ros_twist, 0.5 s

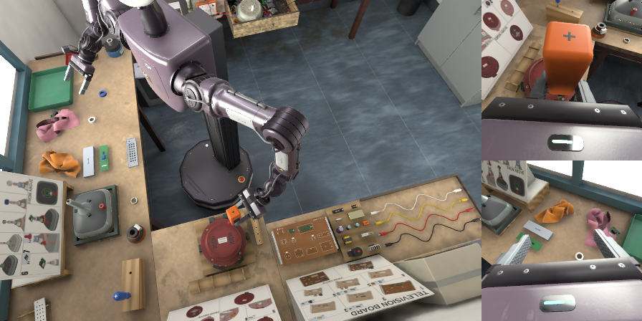R 347 -438 305, 82 7 -57, 9 -100 0, 110. L 219 497 222, 80 -21 -57, -25 -97 0, 42. Base. Camera 339 710 1255, -26 -33 -91, -73 69 -3

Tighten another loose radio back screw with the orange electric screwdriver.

right_twist: {linear: {x: 0.000, y: 0.000, z: 0.000}, angular: {x: 0.00, y: 0.00, z: 0.00}}
right_gripper: {position: 0.110}
left_twist: {linear: {x: 0.005, y: -0.028, z: -0.059}, angular: {x: 0.00, y: 0.00, z: 0.00}}
left_gripper: {position: 0.032}
cmd_vel: {linear: {x: 0.000, y: 0.000}, angular: {z: 0.000}}
